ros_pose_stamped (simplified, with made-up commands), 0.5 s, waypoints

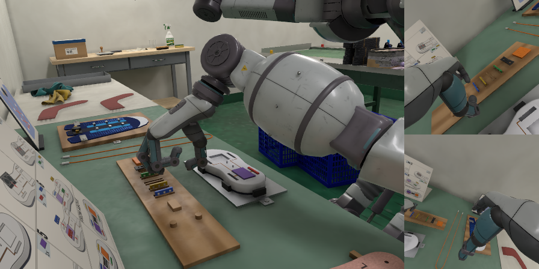R 654 -171 439, 0 0 -100, 100 0 0, 119, tips 21 -14 152, 30 130 154, 6 130 155. L 711 142 57, 1 -1 -100, -100 0 -1, 25, tips 24 -26 134, 25 -90 135, 9 -55 92. Camera 795 776 351, -21 -92 -32, -97 24 -7
right_pose: {position: {x: 0.6542, y: -0.1712, z: 0.4393}, orientation: {x: -0.707, y: -0.707, z: -0.002, w: 0.000}}
right_gripper: {position: 0.1190}
right_thumb: {thumb_x: 0.0213, thumb_y: -0.0136, thumb_z: 0.1519}
right_index: {index_x: 0.0300, index_y: 0.1296, index_z: 0.1536}
right_middle: {middle_x: 0.0057, middle_y: 0.1302, middle_z: 0.1545}
left_pose: {position: {x: 0.7112, y: 0.1417, z: 0.0574}, orientation: {x: 0.709, y: -0.706, z: 0.006, w: 0.001}}
left_gripper: {position: 0.0255}
left_thumb: {thumb_x: 0.0244, thumb_y: -0.0263, thumb_z: 0.1336}
left_index: {index_x: 0.0250, index_y: -0.0898, index_z: 0.1349}
left_middle: {middle_x: 0.0088, middle_y: -0.0545, middle_z: 0.0924}

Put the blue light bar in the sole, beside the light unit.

right_pose: {position: {x: 0.6541, y: -0.1714, z: 0.4390}, orientation: {x: -0.707, y: -0.707, z: -0.002, w: 0.001}}
left_pose: {position: {x: 0.7380, y: 0.1414, z: 0.0411}, orientation: {x: 0.783, y: -0.622, z: 0.004, w: -0.004}}
left_gripper: {position: 0.0256}
left_thumb: {thumb_x: 0.0245, thumb_y: -0.0262, thumb_z: 0.1336}
left_index: {index_x: 0.0250, index_y: -0.0899, index_z: 0.1349}
left_middle: {middle_x: 0.0088, middle_y: -0.0546, middle_z: 0.0926}
